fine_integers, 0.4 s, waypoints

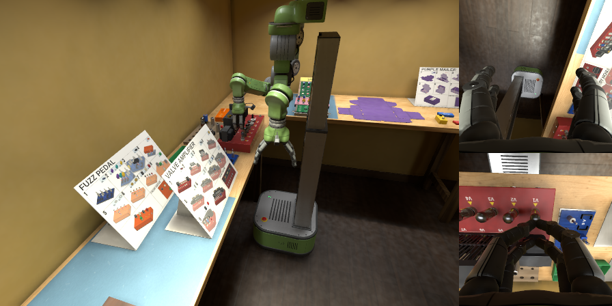R 296 188 145, 0 0 -100, -5 100 0, 0, tips 18 -5 147, 18 8 147, -18 6 147, -18 -8 147. L 44 574 203, 0 0 -100, 99 12 0, 126, tips 18 74 147, 18 -74 147, -18 -74 147, -18 74 147. Base. Camera -44 1382 722, 28 -81 -51, -95 -30 -4
29634,18817,14541,735,-31383,-1,0,1847,-546,14735,1842,799,14736,-1842,598,14730,-1842,-791,14702,4431,57410,20334,20877,23466,27,12610,1842,7400,14658,1842,-7407,14654,-1842,-7408,14654,-1842,7407,14654,0,0,0

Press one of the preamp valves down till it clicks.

29520,18660,12438,-87,-31385,13,0,1847,-46,14535,1842,199,14436,-1842,-150,14408,-1842,-290,14502,4375,57382,20350,20876,23464,34,12610,1842,7401,14657,1842,-7408,14653,-1842,-7408,14653,-1842,7408,14653,3,-31,-1
